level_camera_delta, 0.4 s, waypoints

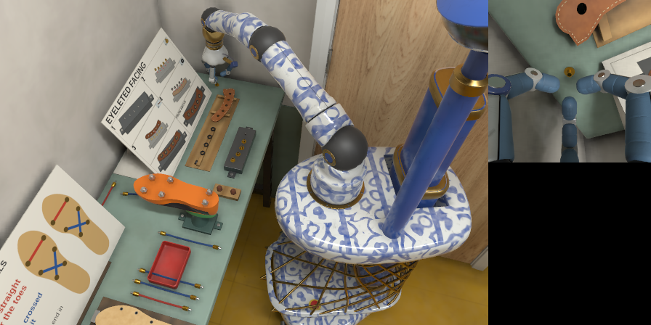R -133 1136 1202, -3 100 1, -95 -2 -30, 21, tips 0 -21 132, 15 9 132, -15 9 132. Base. Camera 1178, -2 81 58, 100 3 0

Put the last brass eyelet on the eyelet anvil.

R500515500500500500502t500501501i502501501m498502501
